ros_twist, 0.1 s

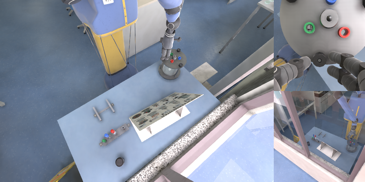R 539 153 193, -1 0 -100, 82 -57 -1, 33, tips 0 -29 177, 15 27 178, -15 27 178. Base. Camera 962 -373 922, -35 24 -90, 55 83 0

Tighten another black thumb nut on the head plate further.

twist: {linear: {x: 0.000, y: 0.000, z: 0.000}, angular: {x: 0.00, y: 0.00, z: 0.00}}
gripper: {position: 0.033}
thumb: {thumb_x: 0.000, thumb_y: 0.013, thumb_z: -0.001}
index: {index_x: 0.000, index_y: 0.000, index_z: 0.000}
middle: {middle_x: 0.000, middle_y: 0.000, middle_z: 0.000}
cmd_vel: {linear: {x: 0.000, y: 0.000}, angular: {z: 0.00}}
